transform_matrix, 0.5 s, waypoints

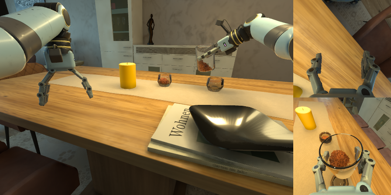R 740 -577 162, 79 30 -54, 45 -87 18, 79. L 634 28 62, -11 0 -99, 0 100 0, 104. Camera 168 -36 232, 86 -36 -37, -39 -92 0
right matrix: 0.414 0.455 0.789 0.740 0.385 -0.872 0.301 -0.577 0.825 0.180 -0.536 0.162; gripper: 0.079
left matrix: -0.994 -0.001 -0.107 0.634 -0.001 1.000 0.000 0.028 0.107 0.000 -0.994 0.062; gripper: 0.104

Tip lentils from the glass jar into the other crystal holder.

right matrix: 0.363 0.548 0.753 0.689 0.613 -0.750 0.250 -0.634 0.702 0.371 -0.608 0.170; gripper: 0.047
left matrix: -0.994 -0.001 -0.106 0.634 -0.001 1.000 0.000 0.028 0.106 0.000 -0.994 0.063
